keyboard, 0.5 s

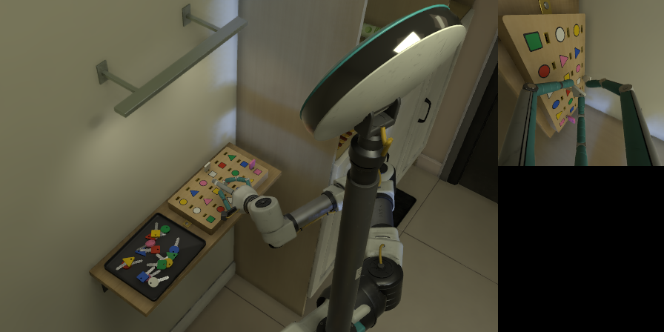R -45 1420 1194, -45 49 75, 5 -82 57, 31, tips 0 -24 200, 16 10 199, -20 13 200. Base. Camera 1514, 2 74 67, 100 -3 0

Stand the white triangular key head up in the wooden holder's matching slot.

> d1 f2 x15 middle 1 -1 -1
